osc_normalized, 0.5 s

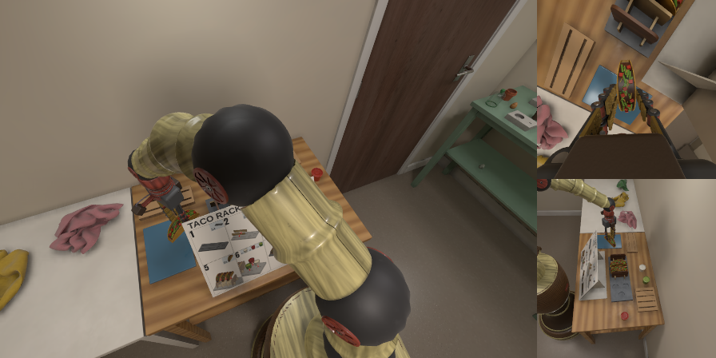R 493 361 159, 0 1 -100, -75 -67 -1, 38. Base. Camera 49 178 887, 58 -16 -80, -26 -97 0

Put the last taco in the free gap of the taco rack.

[0.176, -0.321, 0.099, -0.005, 0.001, 0.572, 0.45, 0.000, 0.000, 0.000]
